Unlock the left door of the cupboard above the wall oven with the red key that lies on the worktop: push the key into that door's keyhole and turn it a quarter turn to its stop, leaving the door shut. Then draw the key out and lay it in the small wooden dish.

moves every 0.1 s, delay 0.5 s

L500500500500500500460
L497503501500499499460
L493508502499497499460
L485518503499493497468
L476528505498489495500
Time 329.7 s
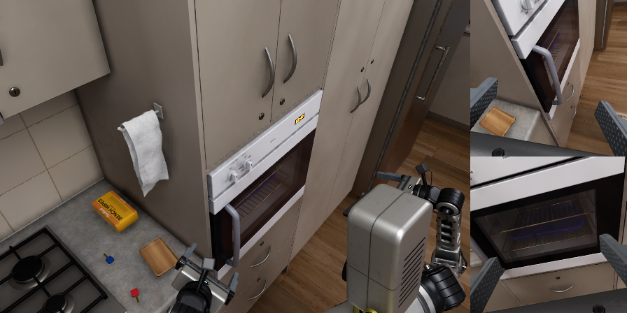C542 R606703445424531557561503579110e671754407 L489689369520546586583539460110e461727291

L469537507498486494500
L466541507497484494500
L465543507497483493500
L464543507497483493500
L463544507497483493500e522525490
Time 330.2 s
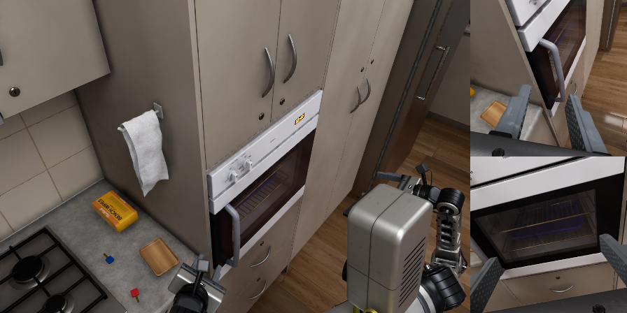C542 R607703445424531557561503579110e671754407 L485695370516546587587536465039e462731291

L463544507497483494500
L464543507497483494500
L464543507497483493500
L464543507497483493500
L464543506498483493500
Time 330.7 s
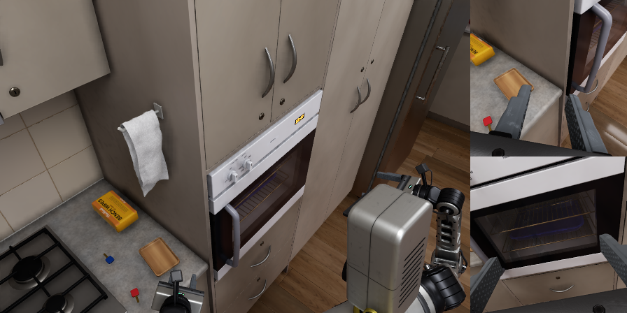C542 R606703445424531557561503579110e671754407 L466717374496550587597523491039e472750290

L464543506498483493500
L464544506497483493500
L466542506497484494500
L469540506498486494500
L475538507499489496500
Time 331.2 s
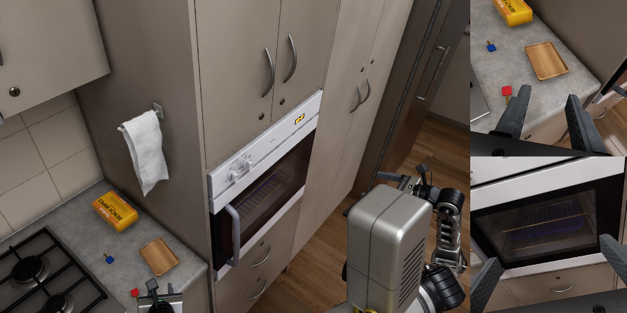C542 R606703445424531557561503579110e671754407 L447740377477556579597511520039e481759286

L482536508499493497500
L490529507499496499500
L495521505
L498512503
hold
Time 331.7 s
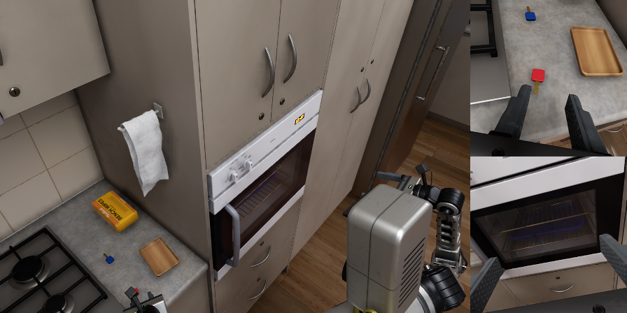C542 R606703445424531557561503579110e671754407 L429763380464563568589501546039e483763289

hold
hold
hold
L497504504500500500478
L495509508
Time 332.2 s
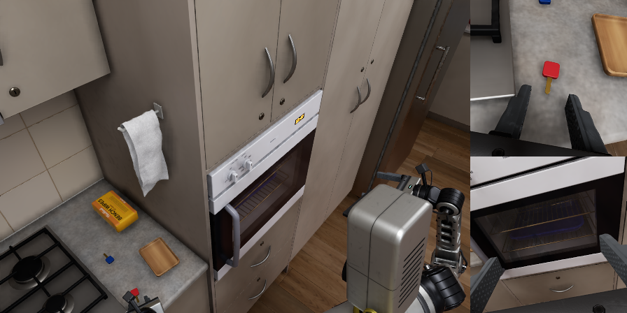C542 R606703445424531557561503579110e671754407 L425775383461565566586501551039e485766292

L494511511
L494511512
L495509510
L496507507
hold
hold
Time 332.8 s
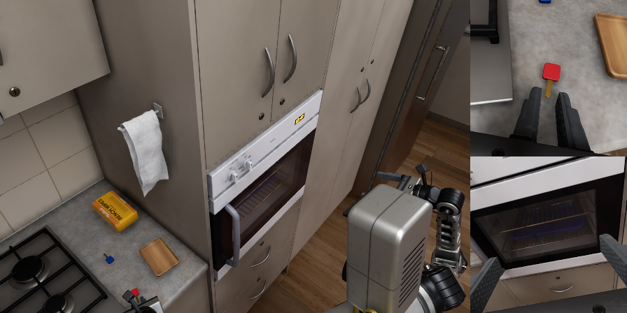C542 R606703445424531557561503579110e671754407 L424778385461565566586501551017e485766293

L500500500
L500500500500500500482
hold
hold
hold
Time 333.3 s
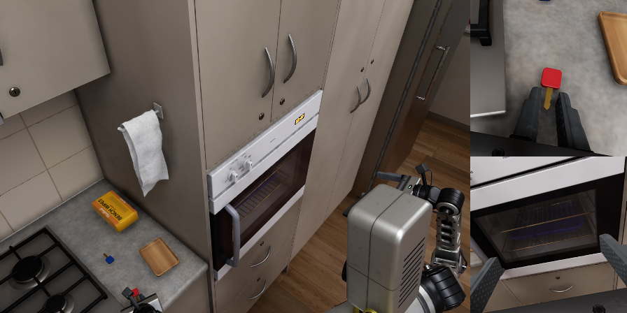C542 R606703445424531557561503579110e671754407 L422781389461565566586501551017e484767297

L500500500
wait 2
L500494500
L501485500
L503471501501501499500
L509461502501503499500
L521457504501509499500
R500500500500500500460 L533458506502514499500e491490499
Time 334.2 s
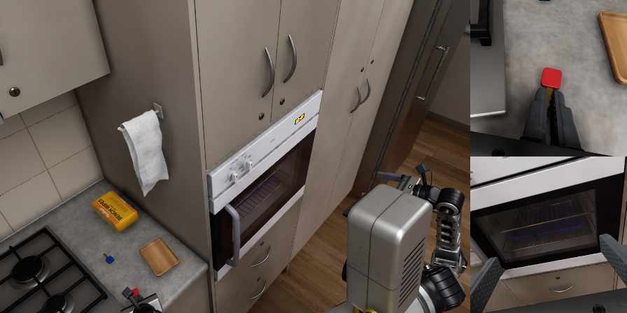C542 R606703445424531557561503579110e671754407 L422781389461565566586501551006e484767297

R496498498500498499460 L540462507503518498500
R492497495500496498460 L543466508503519498500
R487495492499494497474 L545468508503519497500
R483492490499492497500 L545468508504519497500
R478489487499489496500 L545469507504520498500
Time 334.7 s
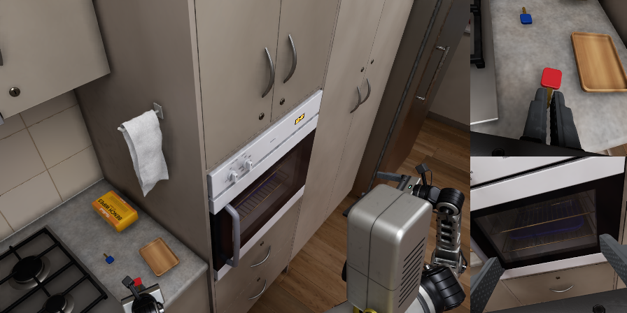C542 R606703445424531557561503579110e671754407 L428763390468564570590499543006e479762297

R473488484499487494500 L545469507503520498500
R472488482498486494500e499465521 L545469507503519498500
R472487482498486494500e492468523 L544468506503519497500
R472487482498486494500e484470524 L545468506503520497500
R472487482499486494500e477472524 L544468506503519498500
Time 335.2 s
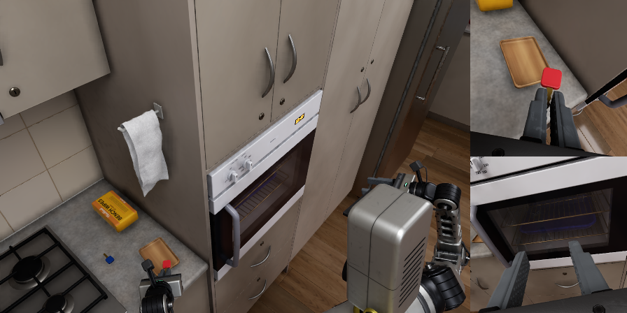C542 R600700441420535549553501585045e673748411 L452745394496560580599493510006e474758297

R472487482499485494500e470477525 L544469505504519498500e488487522
R472487482498485494500 L544469505504519497500e489488526
R472487482498486494500 L545468505503519497500
R472487482499486494500 L544467504503519497500
R473486482499486494500 L544468504504519497500
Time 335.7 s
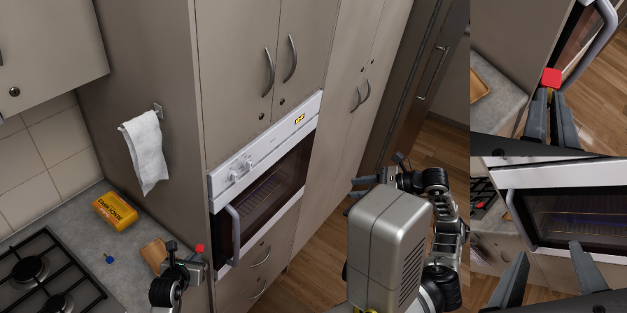C542 R585694431416547527530499595045e671730422 L476728398527556579596490474006e467751304

R473486483498486494500 L544468505504519497500
R473487483498486494500 L544468504504519498500
R473487482498486495500 L543468503503519498500e506487551
R474487482499486495500 L543468503503519497500
R475487483499486494500 L542469503503519497500
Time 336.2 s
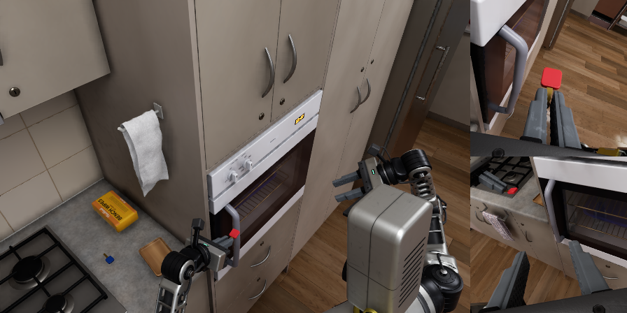C542 R570687422418557503504500600045e652718434 L499711400554550567581489443006e460742317

R479489486499488495500e473479498 L539471503503517498500
R483491488499491496500e483481497 L534475502503515498500
R488493491499493497500e489485497 L526481501502511498500
R491495494499495498500 L517487501502508499500
R494498497 L508493500501504499500
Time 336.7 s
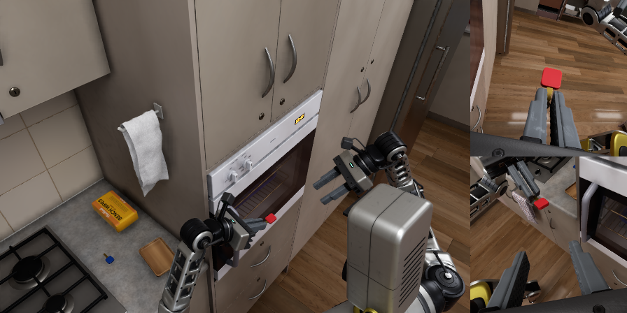C542 R556680412427566481478504597045e633706438 L523695402577544546555490417006e462734342

hold
hold
L500500500
R500500500500500500494
R497504498
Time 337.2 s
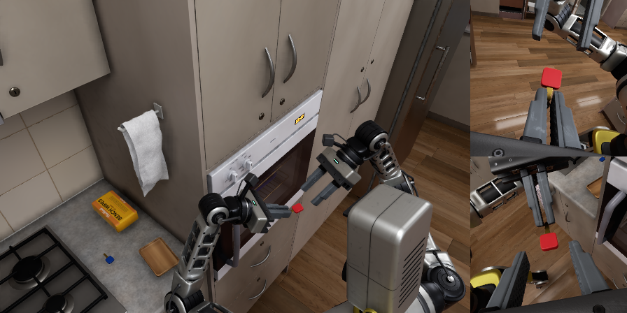C542 R549676407435570470464507593045e623697436 L537684402586540530536493407006e469726360

R494508496
R490511495499501499500
R488512494
R489512494
R492509496
R496505499
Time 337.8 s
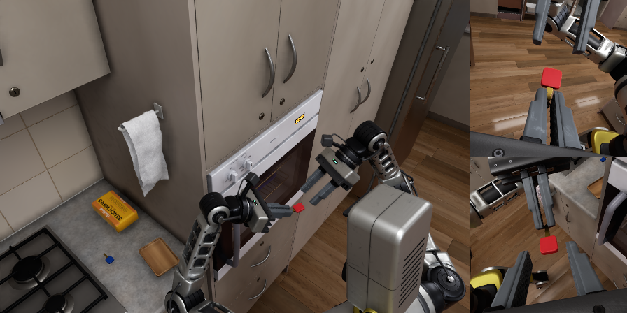C542 R548676407435570470465507593039e622698436 L537684402587540530536492407006e469726361

hold
hold
R500500500500500500460
hold
hold
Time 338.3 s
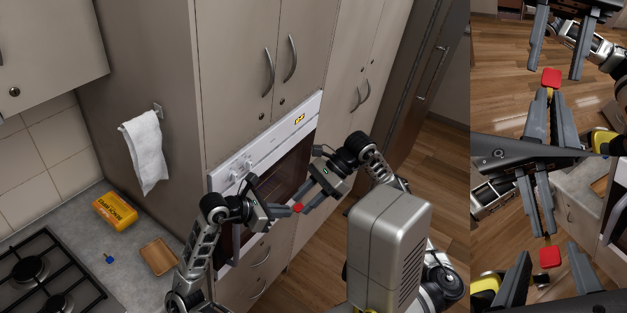C542 R543682404436570470465508593039e620701437 L537684402587540530536492407006e469726361

hold
hold
hold
L500500500500500500530
hold
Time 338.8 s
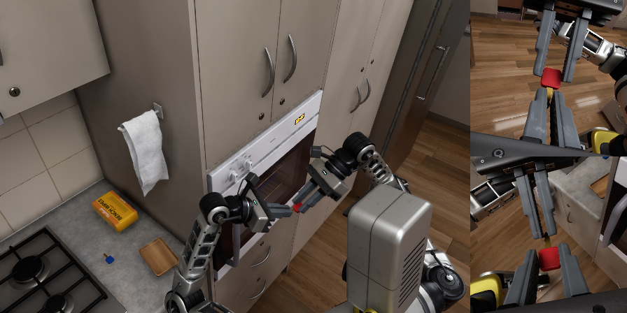C542 R542683404436570470465508593023e619701437 L537684402587540530536492407006e469726360

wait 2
L498499500
L494497498
L487494496
L479490493
R500499502500501500500 L471491490
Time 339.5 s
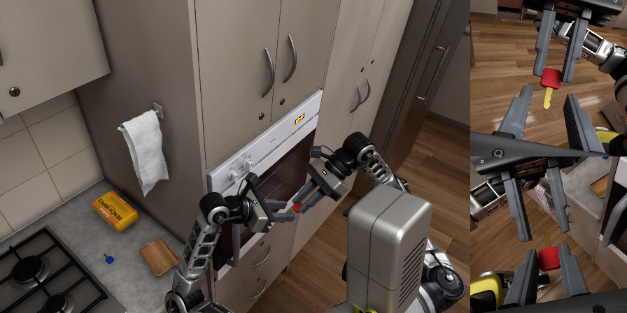C542 R542683404436570470465508593023e619701437 L537684402587540530536492407036e469726360

R500497505500503501500 L465497487
R499494511501507502500 L468508488
R497490518502511503500 L477520491
R497487525502515504500 L488524495
R497485529502518505500 L494518497
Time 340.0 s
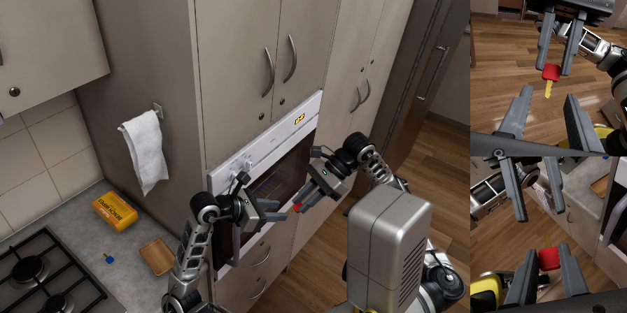C542 R542682404436570470465508593023e619701437 L530681400587540530536492407036e467725359

R497484530503519505500 L497509499
R497484530503518505500
R498484530503518505500 L499501500
R498485531502519505500
R498484530502519505500
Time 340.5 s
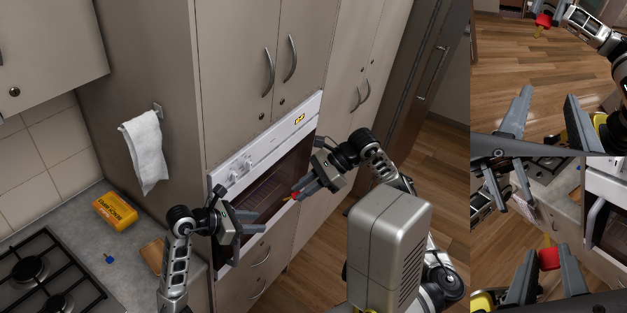C542 R541678413428567484483505598023e622698437 L518688395587540530536492407036e463730349

R498484530503518505500
R499484530503518505500
R500484530503519505500
R499484530503519505500
R498484531503518505500
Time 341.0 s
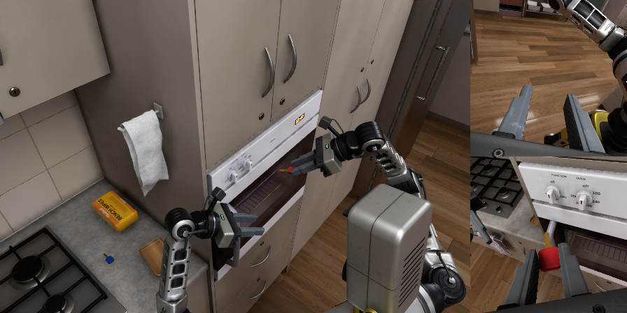C542 R540669429422561513517501598023e627692436 L517689395587540530536492407036e463732347

R496485531502517505500
R492487531502515505500
R487491527502510503500
R483496523501505501500
R483498518
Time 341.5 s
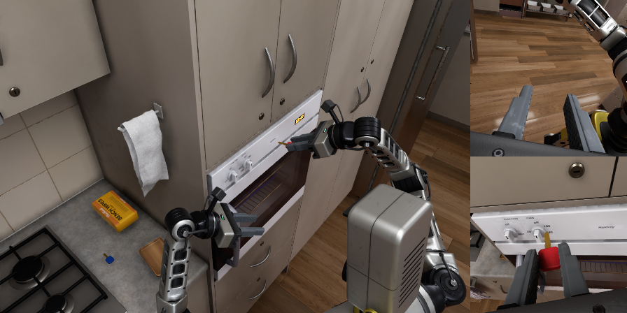C542 R539661446426552543549499587023e627686434 L517689395587540530536492407036e463732347

R485499513500501501500
R490500508
hold
hold
hold
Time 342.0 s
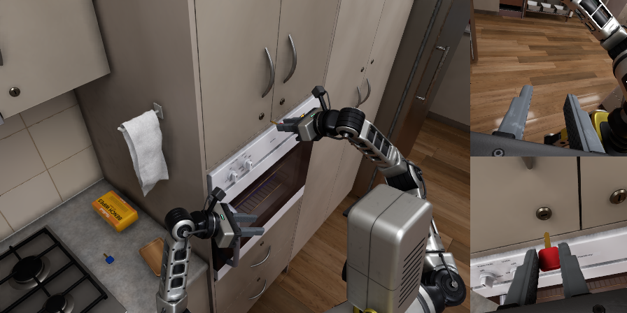C542 R533656460433548557565500576023e621682432 L517689395587540530536492407036e463732347

R498499502500500499500
R495499503499501498500
R495499503
R497500502
R498500502 L501500500
R497500502
